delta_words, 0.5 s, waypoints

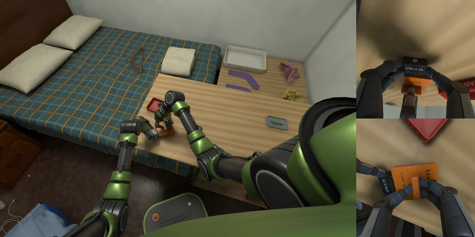R -80 818 456, 0 100 0, 93 0 37, 8, tips 0 -12 144, 12 13 147, -12 13 146. L -148 841 433, 41 91 11, -37 6 93, 41, tips 0 27 143, 12 -33 146, -12 -30 144. Base. Camera 1647, 0 85 53, 100 0 0

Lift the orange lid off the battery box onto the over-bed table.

R up 10 away 2 tipaway 0 close 8t500537474i500470483m500470483 L left 2 down 18 near 4 tipaway 1 tipleft 2 close 15t500463481i500536487m500531491 B500500500
